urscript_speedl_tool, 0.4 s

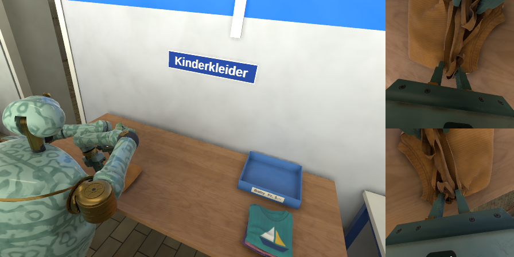R -421 820 869, 36 93 -12, 86 -37 -35, 28. L -375 820 981, 34 92 -18, -87 38 32, 28. Base. Camera 1665, 3 51 86, 100 -6 0

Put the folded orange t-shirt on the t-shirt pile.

speedl(in_tool([0.001, -0.035, -0.020, 0.46, 0.03, 0.01]), a=5) # right
rq_move(190) # right
speedl(in_tool([-0.001, 0.033, -0.021, -0.45, -0.03, 0.01]), a=5) # left
rq_move(190) # left
set_base([0.000, 0.000, 0.000])
